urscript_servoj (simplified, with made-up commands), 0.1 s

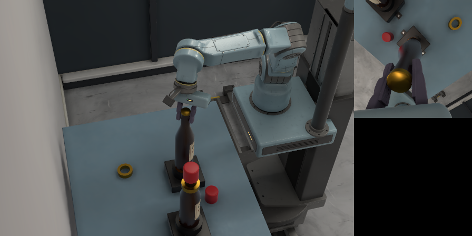R joints 105 -35 105 77 21 95 97, 515 326 299, 20 28 -94, 84 -54 1, 29. Torso joints 497. Base. Camera 799 1409 1506, -17 -66 -74, -97 24 0
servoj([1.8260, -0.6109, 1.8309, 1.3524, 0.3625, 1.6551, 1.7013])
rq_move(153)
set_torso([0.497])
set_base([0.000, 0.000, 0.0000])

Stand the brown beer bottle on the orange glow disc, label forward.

servoj([1.8169, -0.6179, 1.8278, 1.3826, 0.3822, 1.6329, 1.6939])
rq_move(252)
